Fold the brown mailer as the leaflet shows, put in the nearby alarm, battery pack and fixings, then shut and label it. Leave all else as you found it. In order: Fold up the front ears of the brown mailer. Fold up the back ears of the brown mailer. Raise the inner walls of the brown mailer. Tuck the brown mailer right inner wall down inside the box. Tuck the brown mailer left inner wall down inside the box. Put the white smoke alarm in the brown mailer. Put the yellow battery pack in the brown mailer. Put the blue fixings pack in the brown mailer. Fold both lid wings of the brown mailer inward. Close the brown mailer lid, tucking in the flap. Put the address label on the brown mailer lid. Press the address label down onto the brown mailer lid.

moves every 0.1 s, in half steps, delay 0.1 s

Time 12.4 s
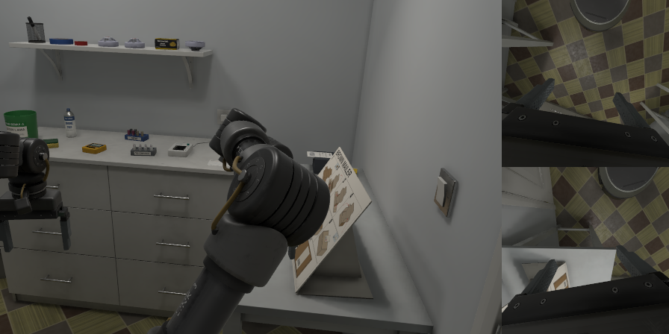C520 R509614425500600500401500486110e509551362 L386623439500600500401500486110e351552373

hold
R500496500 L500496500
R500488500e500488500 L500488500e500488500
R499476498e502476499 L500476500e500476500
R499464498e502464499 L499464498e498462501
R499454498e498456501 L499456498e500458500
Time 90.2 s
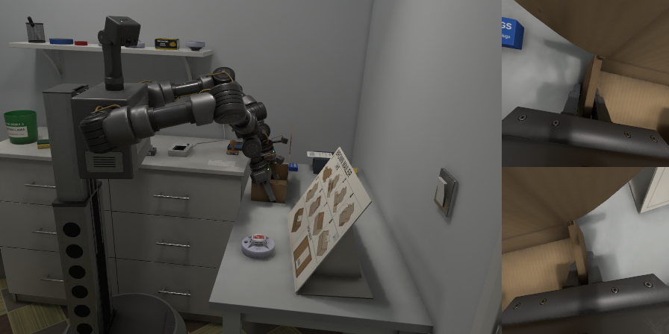C520 R526654587541591495488500401009e484558542 L533655644539592495488500401020e472562688

hold
hold
R506504499498498496521 L509510500500500491510
R506494499 L509486500
R504454500 L509444500e486458509
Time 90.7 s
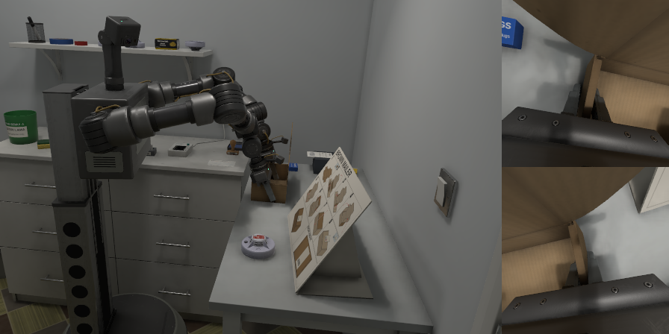C520 R526654587541591495488500401009e484558542 L533655644538592495487500401027e472562688

R502410499498500496540 L504404503498498492519e478432510
R493384490501500497540 L496382515
R483388475500500500540 L489390536499500498500
R475422443501500502540 L486424569500500504500
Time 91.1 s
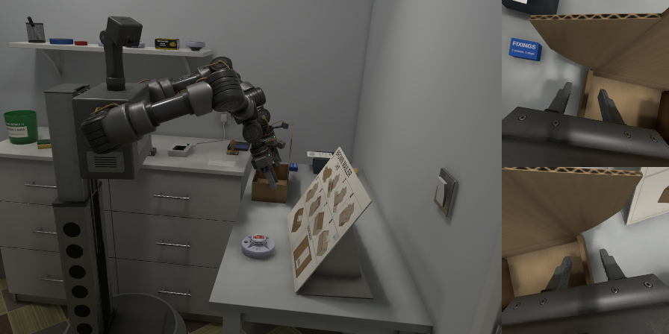C520 R526637586542590495489500401060e481547540 L534637646542591495488500401049e468551691

R467458414500500504540 L485456598501500506500
R463484391501500506528e481470391 L484482614501500506500
R463492385 L485492616501500506528
R467500380500500504500 L494496618501498506500
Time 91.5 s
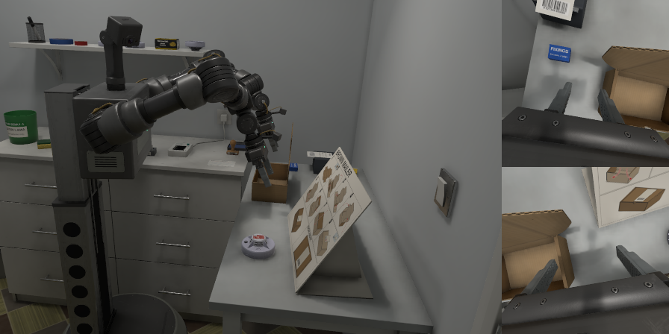C520 R519629569540592495489500401110e477538523 L531628665539592495488500401049e460544704

R477506382499500507500 L507500616502498508500
R487512380 L520504617502498508500
R492514382501502506500e462514394 L529508612503496510500e499532521
R491514380501502506500e455516393 L533510615501496511500e509540509
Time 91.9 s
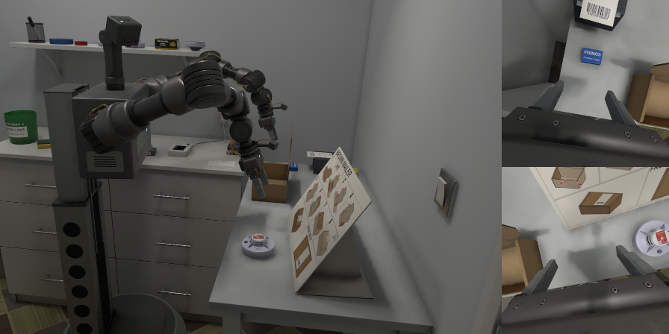C520 R515630545537593495489499401110e471538500 L533628688534594496489500401077e454546714

R489512381501500506500e453532392 L532510613501496511500e519536493
R489512381500500504500e450546391 L532508613502496508500e530534479
R489512379500500504500 L530508605502496508500e541534460
R489514381500500504500 L520506566e533526467
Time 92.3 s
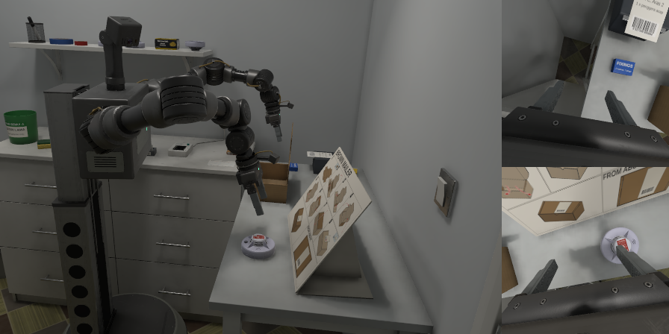C520 R513632521534594496489500401110e461544478 L539630711527596497492499400077e458554713

R491512389500500504500 L510502526
R492506428
R495502471
hold
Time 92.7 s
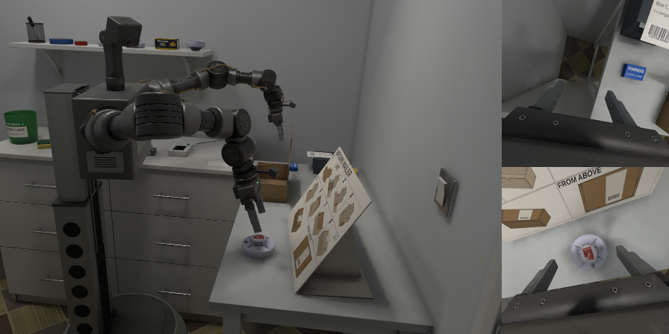C520 R511634502531595497489500401110e450550463 L541630717526597498492499400077e462557709

R502500504
hold
R499518498
R498552496e513540496
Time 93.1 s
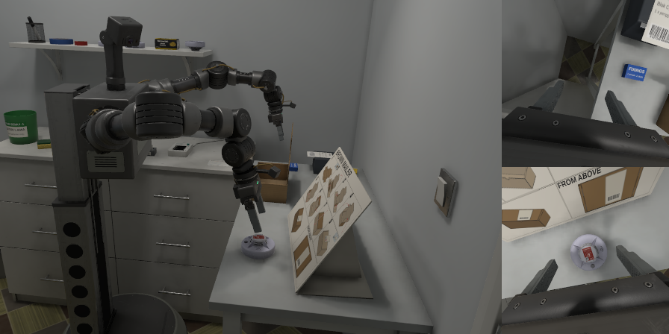C520 R511634503531595496489499401110e450550462 L542631717526597498493499400077e462557709

R498582496e515558490
R501594497500498500500e517564494 L502500499
R501580497e513558496
R499556498500500500500e509546496
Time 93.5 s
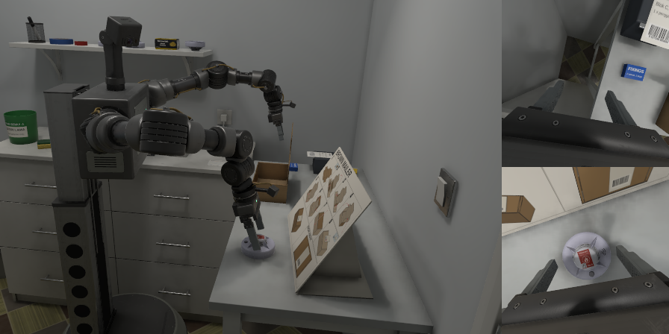C520 R511650502531595496490499401110e453560461 L542630717526597498493500400077e462557709

R497528499e502526495
R498512501
hold
hold
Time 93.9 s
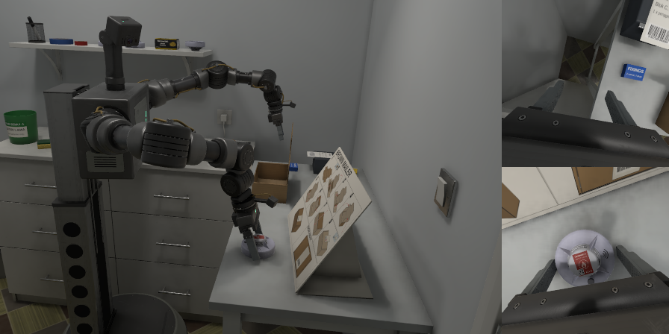C520 R511655502531595496489499401110e454566461 L541630717526597498493500400077e462557709

R500500500500500500485
hold
hold
hold
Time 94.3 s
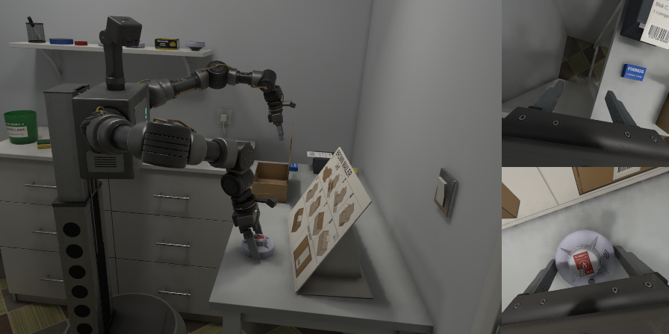C520 R511655502531595496489499401099e454566461 L541630717526597498493500400077e462557709

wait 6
R499498498
hold
hold
hold
R498452501
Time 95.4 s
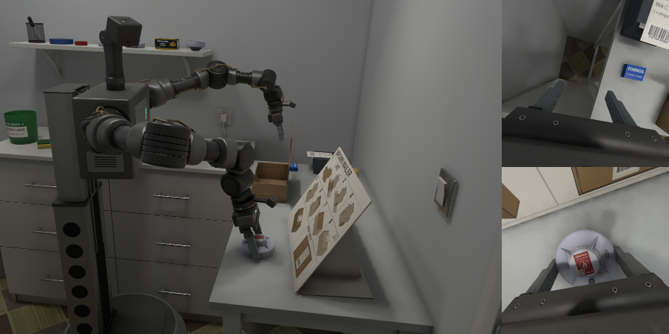C520 R511655502531595496489499401098e454566461 L541630717526597498493500400077e462557709

R499406503
R500376504
R502380513
R506398541e507426534
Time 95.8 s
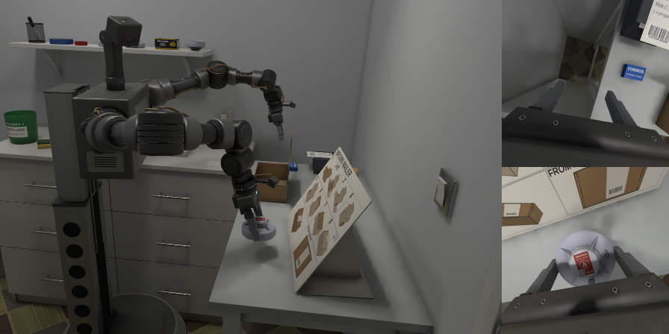C520 R511638502531595496489500401098e451559460 L541630717526597498493500400077e462557709

R510426573e529422560
R513462600e548440577
R513490616e559464587
R512506618e564480591
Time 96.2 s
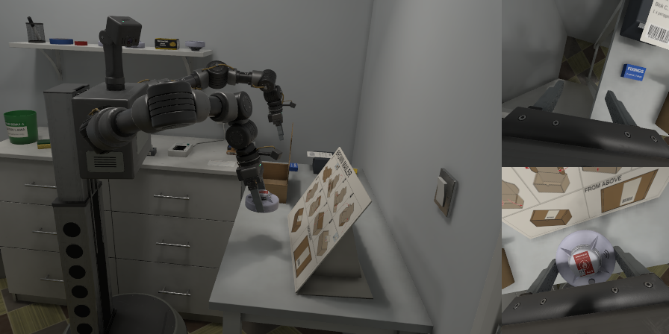C520 R513625518531595496489499401098e456546470 L541630717526597498493500400077e462557709

R512508618e562488597
R512508618e556490599
R513508620e550492605
R514508622e545496607
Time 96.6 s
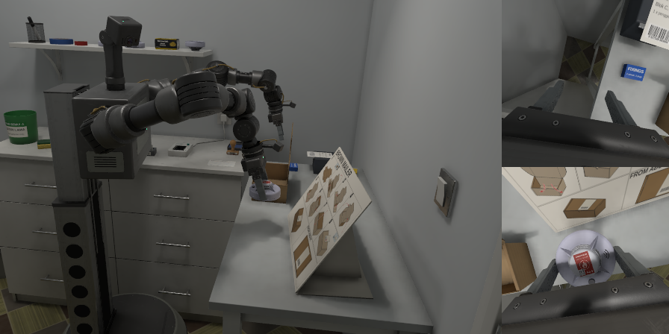C520 R516627541531595496489499401098e469543489 L542630717526597498493500400077e462557709

R513508620e539500610
R514510617e533504611
R516508617e526508610
R513510616e520512612
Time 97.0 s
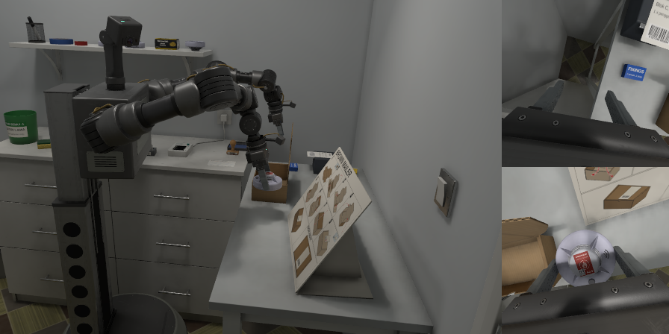C520 R519629565531595496489499401098e477542512 L542630717526597498493500400077e462557709

R513510616e512512614
R514510617
R516510617
R514510617
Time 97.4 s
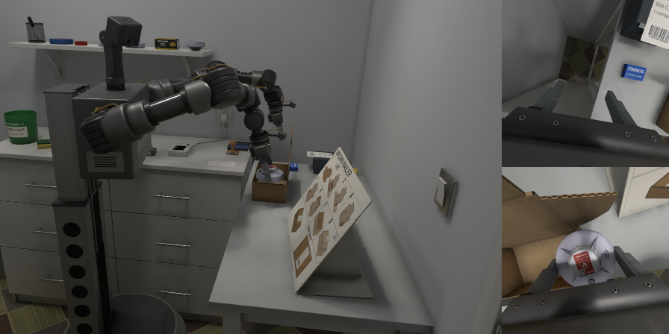C520 R522631589531595496489499401098e480545535 L542630717526597498493500400077e462557709

R512510609
R508504572
hold
hold
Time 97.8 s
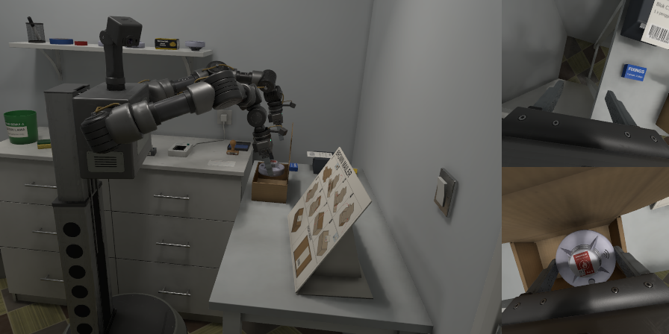C520 R524633608531595495489499401098e479550557 L542631718526597497493499400077e462557709

hold
hold
hold
R500538500
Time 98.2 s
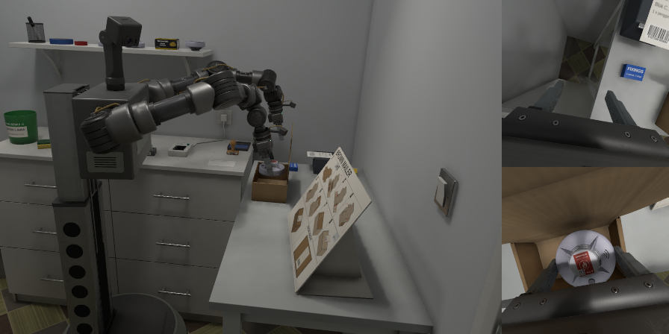C520 R524633607531595496489499401098e479550557 L542630717526597498493500400077e462557709

R501576497
R500598496
R501592497
R499568498
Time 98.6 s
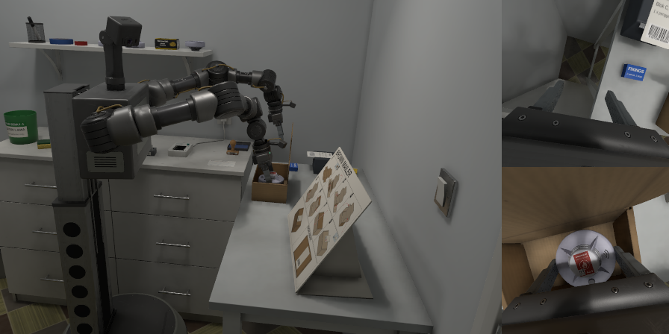C520 R525647607531595496489499401098e481558557 L542630717526597498493500400077e462557709

R497542499500500500510
R500518500
hold
hold
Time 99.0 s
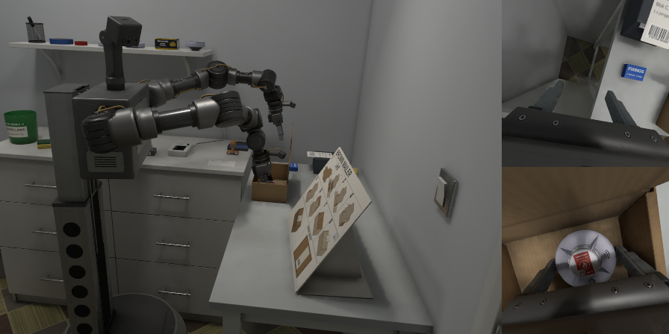C520 R525655607531595496489499401108e482565558 L541630717526597498493499400077e462557709

hold
hold
R497450499e493460495
R497404499e486428489
R495376494e481412484
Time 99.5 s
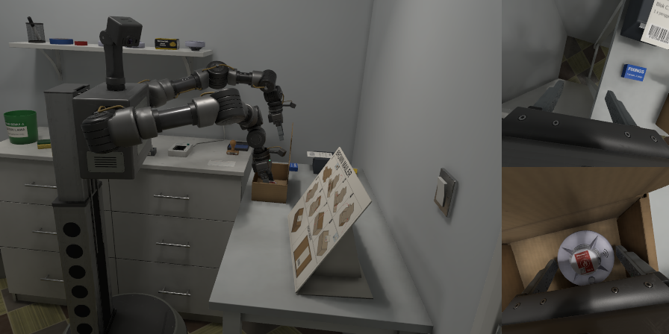C520 R525650606531595496489499401108e482563558 L542631717526597498493499400077e462557709

R486384485500500500460e478414477
R469408459500500496460e481416451
R450432433499500494460e481414427
R433456415498500492460e483426413
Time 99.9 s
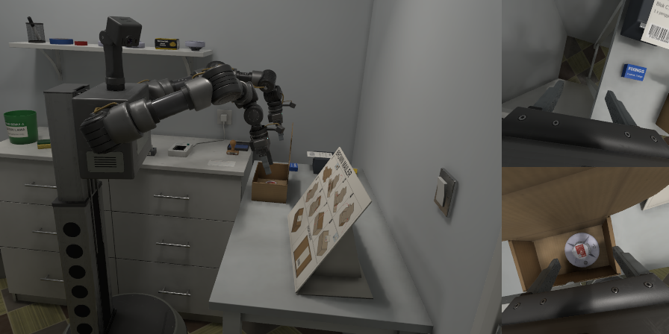C520 R520629601533594496489499401091e478545552 L541631717526597497493499400077e462557709

R428468406498500492473e482442411
R426476405499500494500e482456411
R428476406499500494500e470448419
R427476408498500492500e461440428
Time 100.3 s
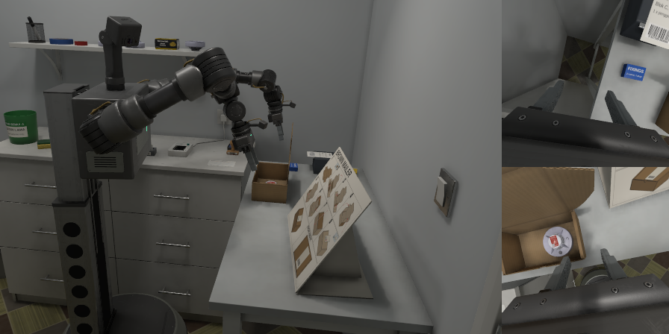C520 R506622583538592496489500401056e474532534 L541630717526597498493499400077e462557709

R431476411498500492500e458446436
R452484441
hold
hold
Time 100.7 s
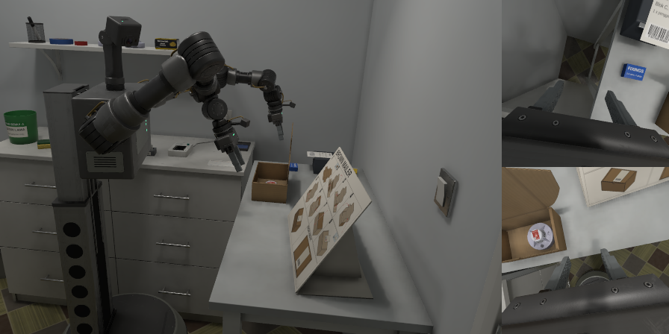C520 R494618569543590495490500401056e467522522 L541630717526597498493500400077e462557709

hold
hold
hold
hold
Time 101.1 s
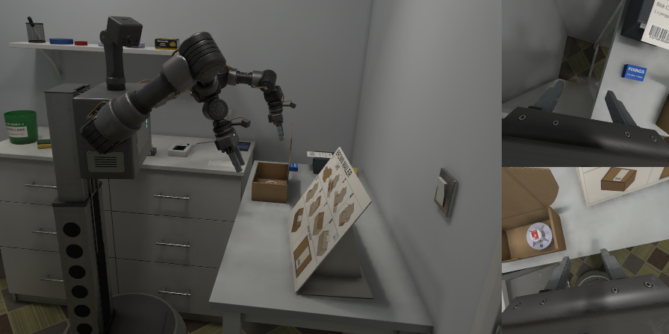C520 R495618569542590495489499401056e467522521 L542631717526597498493499400077e462557709

R498500496
hold
hold
hold
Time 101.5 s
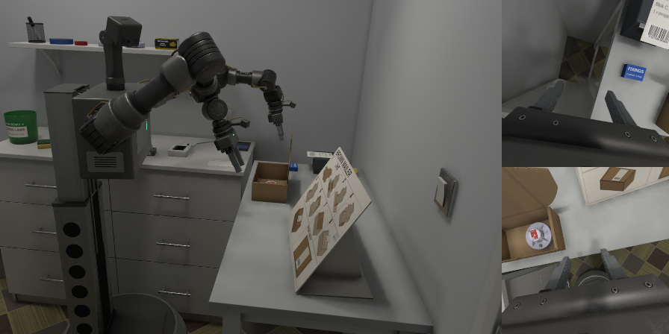C520 R495618569542590495489499401056e467522521 L542630717526597498493499400077e462557709

hold
B501500495
B503500481
R499500498 B507500463
L505500493 B509500449
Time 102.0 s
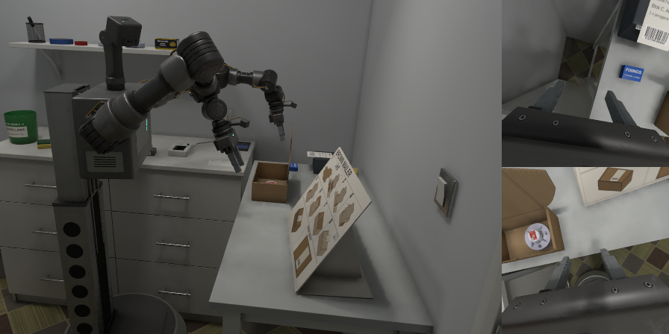C520 R494618567542590494487499401056e466522519 L544630714526597497491499400077e464557708

R503502492 B510500444
B509500450
B507500465
R496498506 B503500485
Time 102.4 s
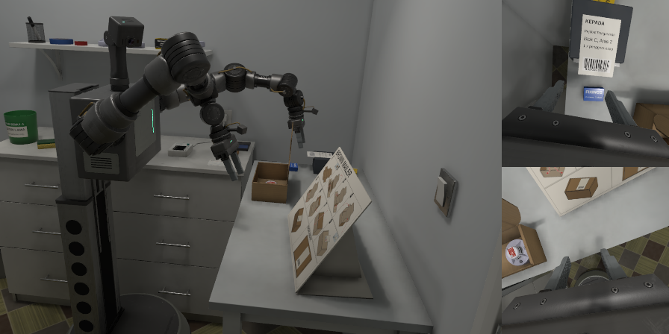C520 R493618547541591488472500404056e457522505 L565631685525597493475500403077e485557691

L494500512 B508500498
R497498508 L495500509 B520500502
L503502501500500500500 B535500501
B547500499
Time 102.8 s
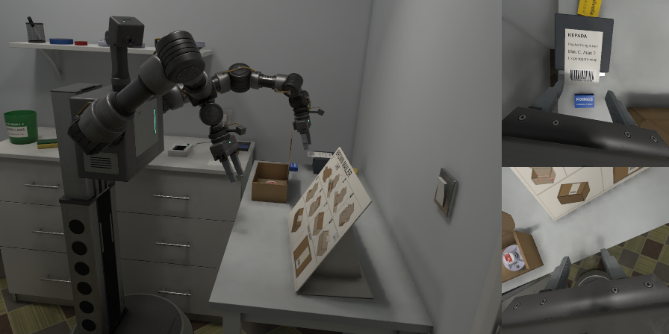C520 R494617545541590487470499405056e459522503 L570629681525596492473500404077e491557689

B555500499
B558500499
B557500499
B551500499
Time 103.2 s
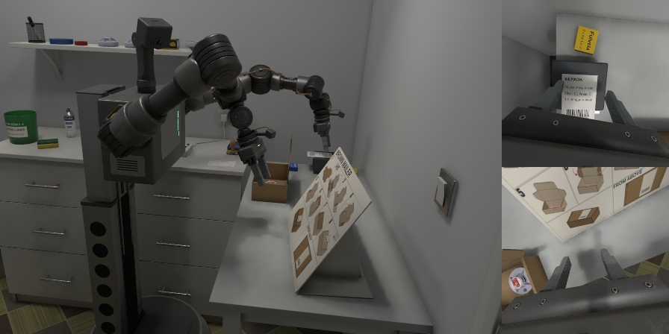C520 R518618541540591487470499405056e481522500 L594631677525597493473500404077e514557685

B543500499
B530500499
L496496500 B516500500
hold
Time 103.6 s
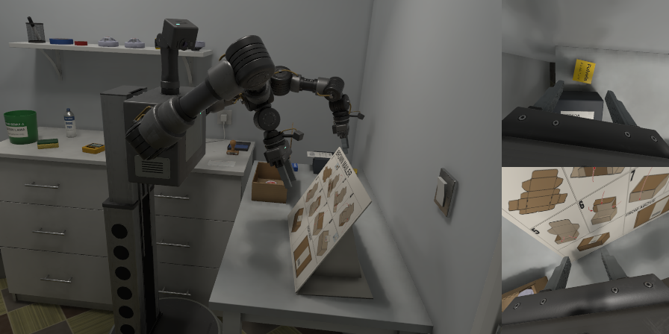C520 R537619538540591487470499405056e499522497 L613631674524597493473500404077e532557683

hold
hold
R502500499
hold
